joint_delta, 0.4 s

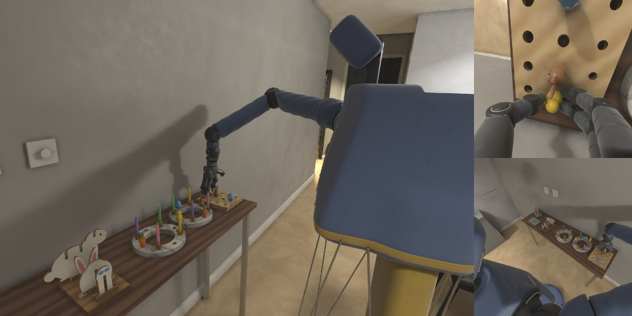R joints 102 43 -125 100 -65 -9 61, 801 -366 51, 16 -16 -97, 9 98 -15, 22, tips 0 -23 176, 15 21 177, -15 22 178. Torso joints 746. Base. Camera 138 944 659, 34 -90 -26, -93 -36 3

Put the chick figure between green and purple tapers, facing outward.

R515505508510486508493485t500505498i500497499m500495499 B500500500
